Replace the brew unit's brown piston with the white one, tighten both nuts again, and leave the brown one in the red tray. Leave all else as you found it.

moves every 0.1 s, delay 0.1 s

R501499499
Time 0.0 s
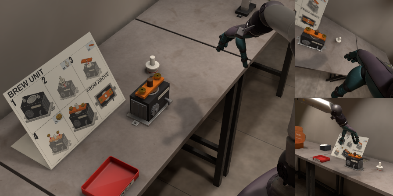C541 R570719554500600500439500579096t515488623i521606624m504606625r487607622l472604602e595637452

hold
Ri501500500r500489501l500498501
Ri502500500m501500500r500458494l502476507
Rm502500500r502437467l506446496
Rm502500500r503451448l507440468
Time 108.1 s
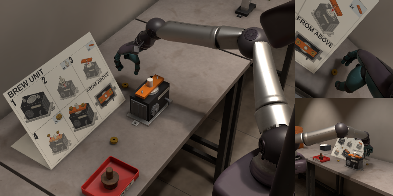C541 R480765596500600499412501547053t515513624i524580625m506581625r490540566l479539559e583697541

R493538509e488531505
R498523503
hold
hold
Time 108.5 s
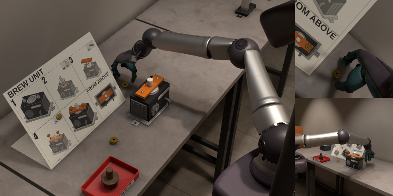C541 R477777599500600499411500545053t515513624i524580625m506581625r490540566l478539560e577709543

R501501499
hold
hold
R501508499t500505500i500495500m500495500
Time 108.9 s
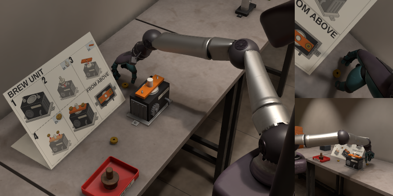C541 R477778599500600500411500545053t515513624i524580625m506581625r490540566l478539560e577709544

R501517498
R501522498t500505500i500495500m500495500
R501520498t500502500i500499500m500499500
R501513499t500509499i500496500m500496500r500500498l500500499
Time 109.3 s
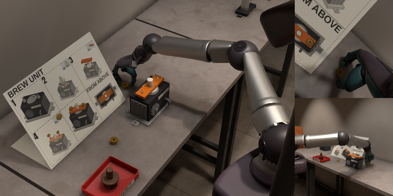C541 R477783599500600499411500545042t515518625i524575625m506576625r490540566l478539560e577711544

Rt500503500i500498500m500498500r500499500l501500500
Rt500510498i499494499m500494499r500500498l501501498
Rt500496500i500502500m500501500r500500501l500500501
Rl500500501
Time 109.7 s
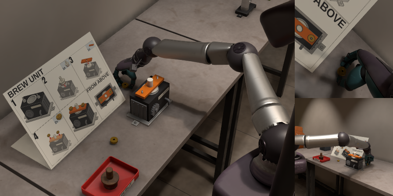C541 R478786599500600500411500545030t515526623i523571625m506572625r490540565l479539558e577713544

hold
hold
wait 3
Rt500512500i500488500m500489500
R501498500501499500500
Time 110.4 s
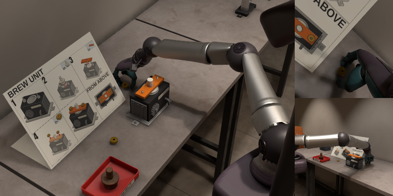C541 R478786599500600500411500545040t515519624i524574625m506575625r490540566l479539560e577713544

Rt500511500i500489500m500489500
Rt500502499i500499499m500500499l500500499
R501499499t501508497i499497498m500499498r500500497l500500498
R500498499t501510497l501500497
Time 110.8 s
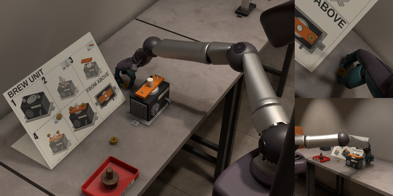C541 R478786599500600500410500544021t515528625i524565626m506564625r490540566l479539560e577713544

R500490499i499496499m500498499r500500497
R500478499i499493498m500496499r500500497l501501497
R501460498r500500497
R502446497r500500497l500500498e504475496
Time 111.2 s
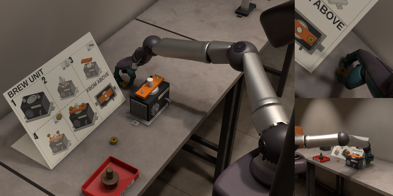C541 R477783599500600500410500544020t515530624i524566625m506565624r490540562l479539556e577711544

R503435493t501509498r500500497l500500498e507468494
R505431488e510466493
R509433478i499494499r500501498l500501498e516459490
R513438468e523457488
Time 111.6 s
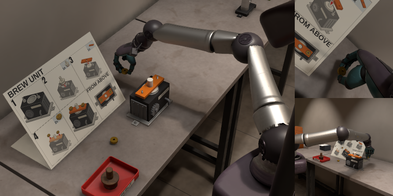C541 R478764598500600501410499544020t515530624i524565625m506564624r490540559l479540553e580701542

R519448456e530455485
R522459447t501511497i499492498m500495499r499501499l500501499e535455481
R526474440t501513497e536457478
R527488436t501515495i499491497m499494498l500501499e535460476
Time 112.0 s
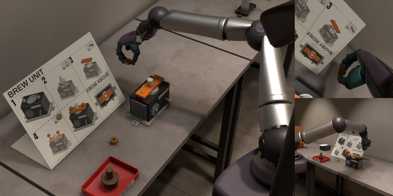C541 R483746586500600501410499545019t515530624i524565625m507564624r490541557l479541552e589686537

R527502435r500501499e532464475
R526512438t501516495i499490497m500493497
R521520451m500493498r500501499
R515522466
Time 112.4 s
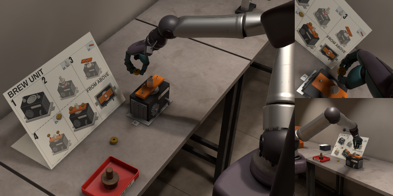C541 R492745565500600501410499545018t515531624i524565625m506564624r490542556l478542551e600673529

R508517481
R504509491t501510498i498493499m500496499
R502503497499499500500
hold
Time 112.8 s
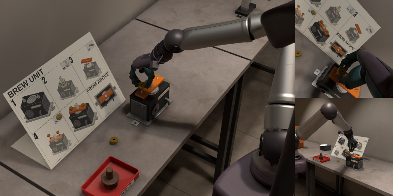C541 R495751556500600501410500545019t515530624i524565625m506563625r490543556l478542551e602669525

R501499499t501511497
hold
R501502499
R501506499
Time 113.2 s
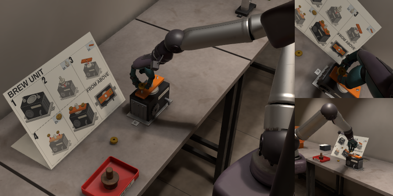C541 R495751556500600500410500544019t515530624i523565626m506563625r490543556l478542551e603669526

R500510499
R500512499
R500510499
hold
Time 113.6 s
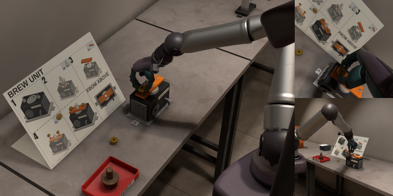C541 R495754556500600500410500544019t515530624i523565626m506563625r490543556l478542551e602670526

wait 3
Rt501506499i500496499m500498499
Rt500499500i500499500m500499500
Rt500498500i500502500m500502500
R501500499t500496500i499504500m500504500
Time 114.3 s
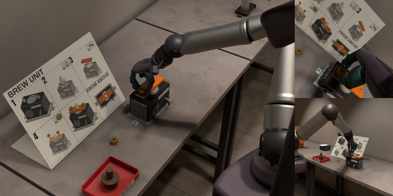C541 R495755556500600500410500544021t515528624i524566626m506564625r490543556l478542551e601670527

Rt500490500i499511500m500511500r500499502l500499501
Rt500484500i500517499m500517500r500497503l500500503
Ri501512499r500498506l500499503
Rr500499504l501498506
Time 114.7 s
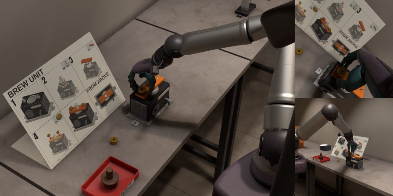C541 R495755556500600500410500544048t515516625i523580626m506579626r490540558l478542553e601670527

Rr500500503
Rr500500502l500500503
Rr500500502l500500502
Rr500500502
Rr500500502
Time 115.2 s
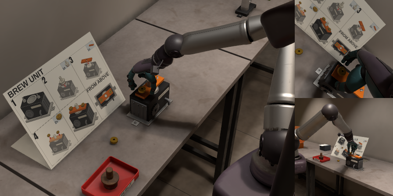C541 R495755556500600500410500544056t515511624i524582625m506583625r490540564l478540559e601670527

Rr500500502
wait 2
R496498516500501500500e497512509
R491497528e494519515
R489498520e491514512
R489499498e489501502
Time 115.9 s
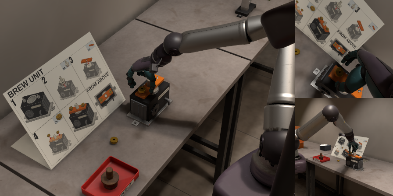C541 R494755560500600500410500544056t515511624i524582625m506583625r490540566l478539559e601673529

R487499481e486492495
R482498477501500500500e481491495
R472499488e474500502
R466499502t503504500e470510508
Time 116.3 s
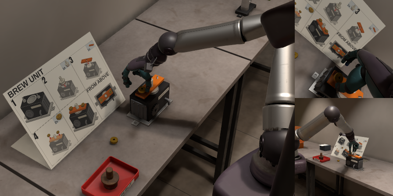C541 R490755558500600500410500544060t512508624i524583625m506583625r490540566l478539559e597672529

R475499522t504509500
R493499535t499514500
R520500529t496511500
R535499510t497503500
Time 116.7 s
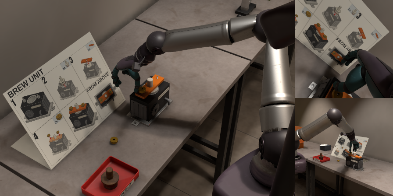C541 R481755562501600500410500545056t518511624i524583625m506583625r490540566l478539559e590676532

R532498489t499498500e527489492
R519499476e515486490
R501500472t500497500
R487500475
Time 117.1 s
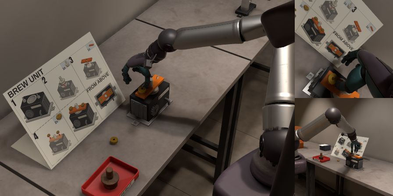C541 R491755563500600500410500545055t514513624i524583625m506583625r490540566l478540559e598674530

R473500486
R466500502t504504501
R474499522t505508501
R492499536t500513500e495523515
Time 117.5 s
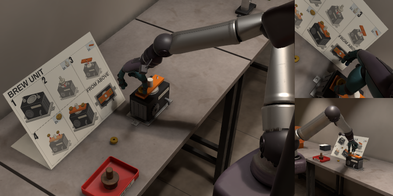C541 R485755557500600500410500544067t517501624i524583625m506583625r490540566l478539559e592673529

R519500529t496511500e517514509
R535499511t496504500e530502500
R532498489t498499500e527489492
R519499476t499497500e514484488
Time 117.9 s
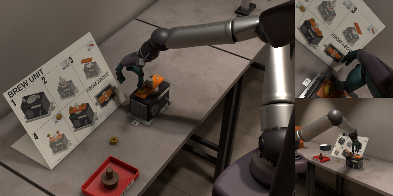C541 R487755566500600500411500545053t516515625i524583625m506583625r490540566l478540559e594677532

R501500472e498485490
R487500475t500498500e486490493
R473500486t503500500e475500501
R465499502t504503500e470510508
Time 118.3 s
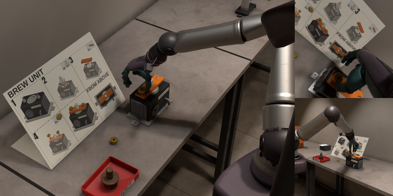C541 R490755559500600500410500544059t512508624i524583625m506583625r490540566l478540559e597672529

R474499521t505508500e479519514
R492499535t500514500e494522515
R519500529t496512500
R535499511t496504500
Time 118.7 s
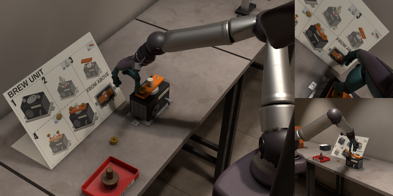C541 R481755562500600500410500545057t519510624i524583625m506583625r490540566l478540559e590676532

R532498489t498499500
R519499476t499497500
R500500472
R486501475t500498500e486491495
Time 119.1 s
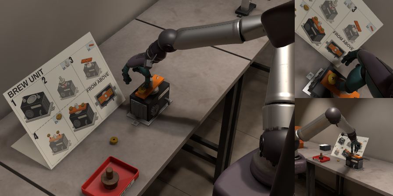C541 R491755563500600500410500544055t515513624i524583625m506583625r490540566l478540559e597674530

R473500486t503500500e476502503
R466499502t504503501
R475499522t505509501
R492499536t500513500
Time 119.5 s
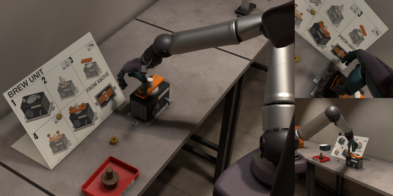C541 R485755557500600500410500544066t517501624i524583625m506583625r490540566l478540559e592673530

R518500529t496511500
R535499511t496504500
R532498489t498499500e527490492
R519498476t499497500e515486489
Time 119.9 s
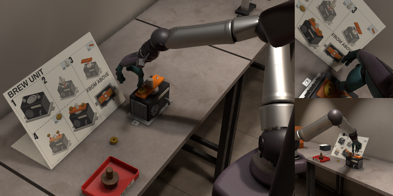C541 R486755566500600500410500545053t516515624i524583625m506583625r490540566l478540559e594677532

R500500472e499488491
R487500475t500498500e486490494
R473501486t503499500e475500501
R466500501t506503500e470510508
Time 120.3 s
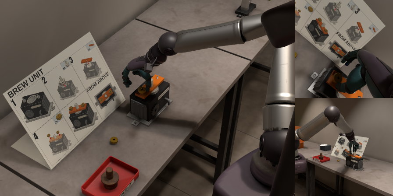C541 R490755559500600500410500544059t510508624i524583625m506583625r490540566l478540559e596672529

R474500521t507508501e479520514
R492499535t501514500
R518500529t497512500
R535499511t496504500
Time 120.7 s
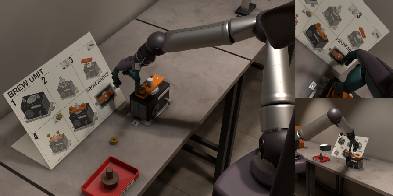C541 R481755562500600500410500544057t520510625i524583625m506583625r490540566l478540559e590676532

R532498489t497499500
R519499476t498497500
R500500472t499497500e498487491
R486500475e486492495
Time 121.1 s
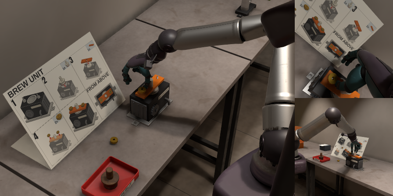C541 R491755563500600500410500544055t515513624i524583625m506583625r490540566l478540559e597674530

R472500487e476502503
R466499502t504504500e471511509
R475499522e480520514
R493499535t500513500
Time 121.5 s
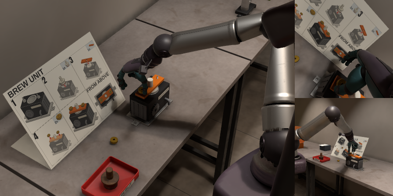C541 R485756557500600500410500544067t517501624i524583625m506583625r490540566l478540559e592673530

R519500529t496511500
R536499510t496504500
R539499483t498499500
R533499466t499497500e526476481
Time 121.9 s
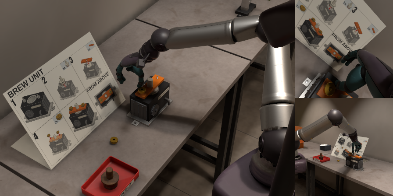C541 R487756566500600500411500545053t516515624i524583625m506583625r490540566l478540559e594677532

R521501468t500497500e516482485
R511501480
hold
hold
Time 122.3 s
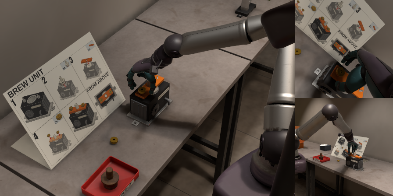C541 R495756557500600501410500545056t515512624i524583625m506583625r490540566l478540559e601670527

hold
R496498516
R491498528
R489499520
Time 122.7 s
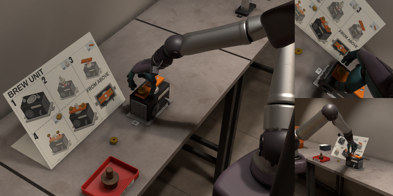C541 R495756557500600500410500544056t515512624i524583625m506583625r490540566l478540559e601671527

R489500498
R487499481
R482499477e482493496
R472499488
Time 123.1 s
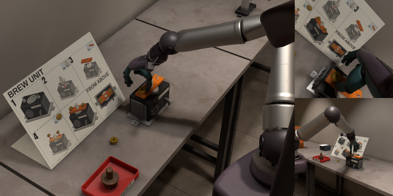C541 R491756560500600500410500544057t515511624i524583625m506583625r490540566l478540559e597673529

R466499503
R475499522t503509501
R493499535t499513500
R519500529t496510500
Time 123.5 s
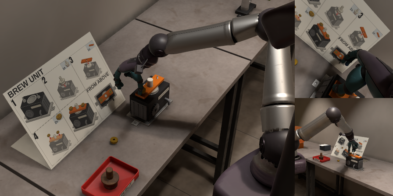C541 R482756559500600500410500544062t519506624i524583625m506583625r490540566l478540559e589674530

R536499511t497502500e530501500
R533498489t499498500e528491493
R519498476
R500500471t500498500
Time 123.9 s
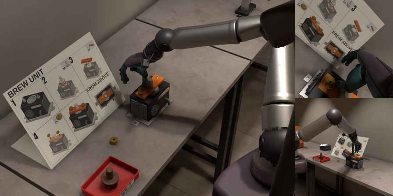C541 R490756565500600500411500545054t515514624i524583625m506583625r490540566l478540559e596676531

R487500475
R473500486
R465499502t504504500
R474499522t504508500
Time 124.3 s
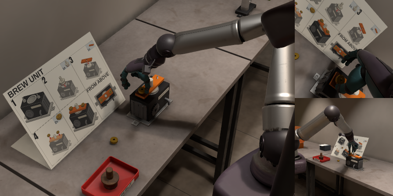C541 R488756557500600500410500544063t512504624i524583625m506583625r490540566l478540559e594672529

R492499535t500514500
R519500529t496511500e517515510
R535499510t497503500
R531499486t498498500
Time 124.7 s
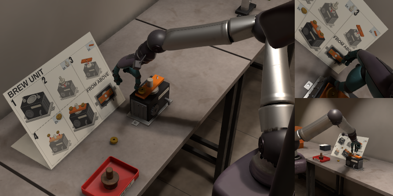C541 R483756565500600500410500545054t517514624i524583625m506583625r490540566l478540559e591677532

R516498470
R494500465
R482500467t502498500
R494500473t506500501e492489492
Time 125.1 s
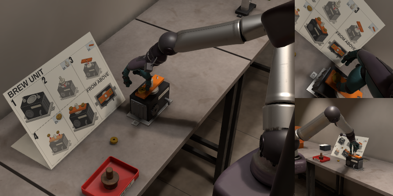C541 R491756559500600501410500545057t510510624i524583625m506583625r490540566l478540559e596672529

R515499484t506505501
R530499511t502503500
R528499534t500501500
R507500540t499500500
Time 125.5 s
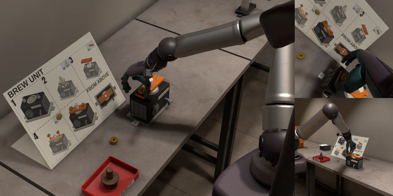C541 R492756554500600501410500544056t516511625i524583625m506583625r490540566l478540559e597669526

R488500529e492523517
R483500502
R488499479
R486499468
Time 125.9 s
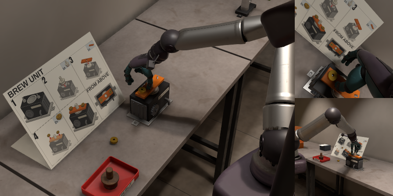C541 R492756564500600500410500544057t515511625i524583625m506583625r490540566l478540559e598675531

R482499468t501501500
R494499474t504503500
R515499484t504506500e512490491
R530499510t501503500e527503500
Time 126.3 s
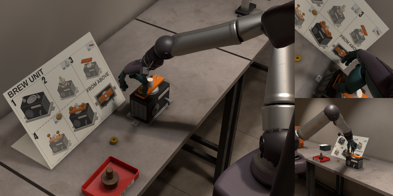C541 R487756554500600500410500544058t514509624i524583625m506583625r490540566l478540559e593670527

R528499534t500501500
R508500540
R489500530t500499500
R484500502
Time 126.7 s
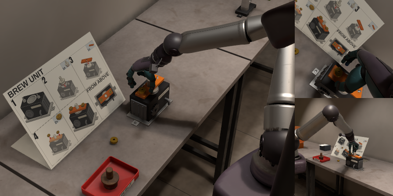C541 R495756561500600500411500545056t515512624i524583625m506583625r490540566l478540559e601673529

R488499479
R485498468e484486491
R481498467e481488493
R494499473t503503500e493489492
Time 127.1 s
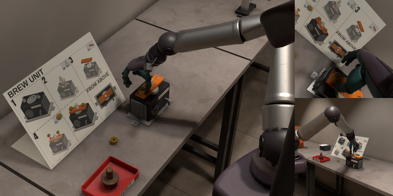C541 R490756559500600500410500545059t512508624i524583625m506583625r490540566l478540559e596672529

R516499484t504506500
R531500511t501503500
R529499534t500501500
R508500540
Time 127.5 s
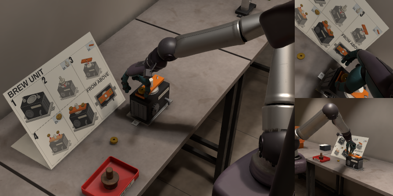C541 R492756554500600501410500544056t516512624i524583625m506583625r490540566l478540559e597669526

R489500529
R483500502e486507507
R487499479
R485499468
